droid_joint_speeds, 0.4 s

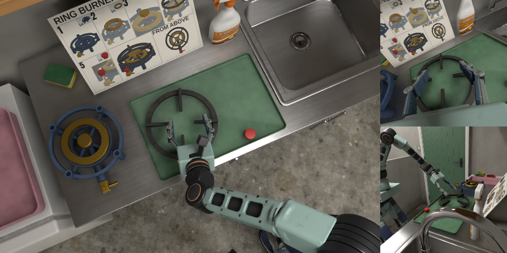R joints 15 35 36 115 66 -48 130, 665 14 1016, 75 -33 -57, -41 -91 -1, 93. Torso joints 370. Base. Camera 467 139 1983, 18 -12 -98, -55 -84 0

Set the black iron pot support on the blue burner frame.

[0.18, -0.04, -0.02, 0.19, -0.14, -0.06, 0.20, 0.33, 0.001, 0.000, 0.000, 0.000]
